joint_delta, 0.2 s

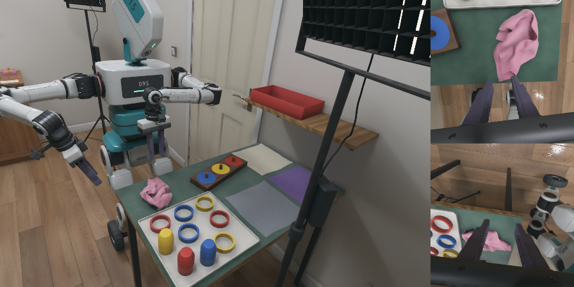R joints 98 75 -98 103 -68 79 116, 424 -314 147, 0 38 -93, -100 -1 0, 50. L joints 89 4 -83 95 86 -98 97, 390 -54 152, 6 1 -100, 12 -99 0, 36. Torso joints 334. Base. Camera 1251 -425 723, -69 55 -48, 59 80 8

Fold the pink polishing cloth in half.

L468498482503479520551500 B500500500
